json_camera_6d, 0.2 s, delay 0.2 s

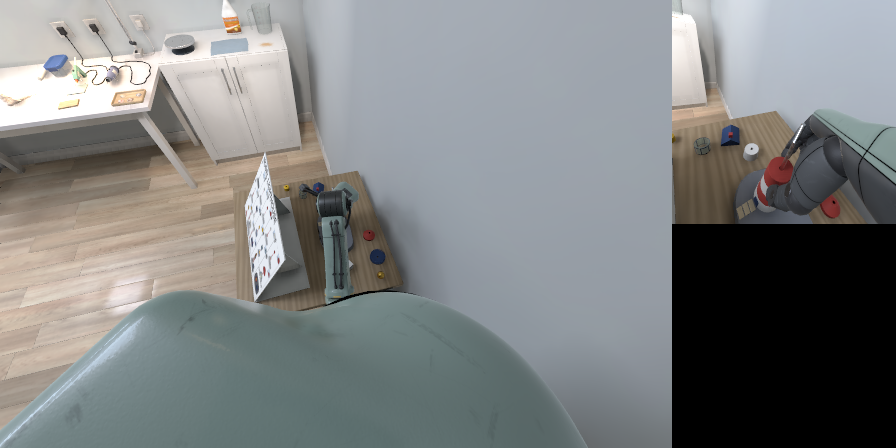R -8 -68 885, -26 34 91, 60 -68 42, 27, tips 20 24 149, 20 89 150, 8 52 87, -13 48 78. Base. Head 35 58. Camera 1609, 0 -53 -85
{"arm": {"position": [-0.008, -0.068, 0.885], "rotation": [-0.756, -0.654, 0.029, 0.602, -0.677, 0.422], "gripper": 0.027, "thumb": [0.020, 0.024, 0.149], "index": [0.020, 0.089, 0.150], "middle": [0.008, 0.052, 0.087], "ring": [-0.013, 0.048, 0.078]}, "base": [0.000, 0.000, 0.000], "head": [0.610, 1.011]}

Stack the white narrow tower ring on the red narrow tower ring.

{"arm": {"position": [0.006, -0.066, 0.872], "rotation": [-0.757, -0.653, 0.028, 0.601, -0.679, 0.423], "gripper": 0.032, "thumb": [0.020, 0.021, 0.149], "index": [0.020, 0.090, 0.150], "middle": [0.007, 0.052, 0.089], "ring": [-0.013, 0.048, 0.079]}, "base": [0.000, 0.000, 0.000], "head": [0.609, 1.011]}
